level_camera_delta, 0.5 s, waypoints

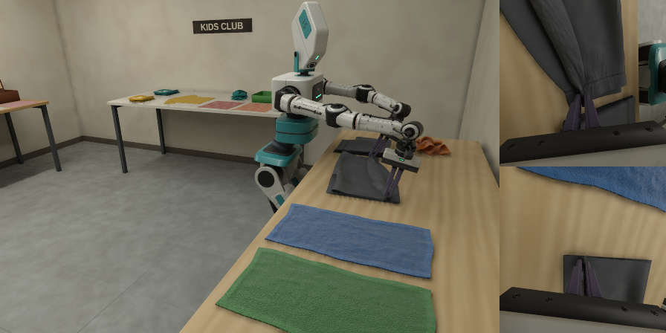R 518 600 1221, -18 98 9, -89 -20 42, 6. L 603 602 1666, -38 91 18, -82 -42 38, 9. Base. Camera 1436, -1 36 93, 100 3 0

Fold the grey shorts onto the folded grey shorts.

R500502500500500500494 L500500500500500500497 B500500500
